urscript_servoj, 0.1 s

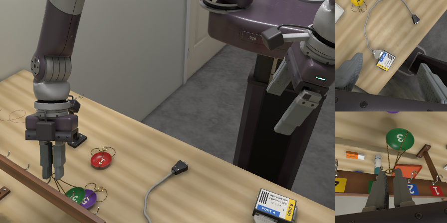R joints 36 62 13 82 -100 -25 49, 525 -409 171, 48 18 -86, -34 94 0, 14. L joints -24 12 22 117 35 26 102, 349 -2 349, 1 -28 -96, -95 -31 8, 94. Torso joints 894. Base. Camera 876 -2 729, -72 -30 -63, -39 92 1
servoj([0.6266, 1.0776, 0.2282, 1.4351, -1.7388, -0.4427, 0.8552]) # right
rq_move(216) # right
servoj([-0.4215, 0.2033, 0.3908, 2.0420, 0.6067, 0.4485, 1.7776]) # left
rq_move(0) # left
set_torso([0.894])
set_base([0.000, 0.000, 0.0000])

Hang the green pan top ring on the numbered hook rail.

servoj([0.6355, 1.1041, 0.2034, 1.4138, -1.7801, -0.4471, 0.8924]) # right
rq_move(228) # right
set_base([0.000, 0.000, 0.0001])
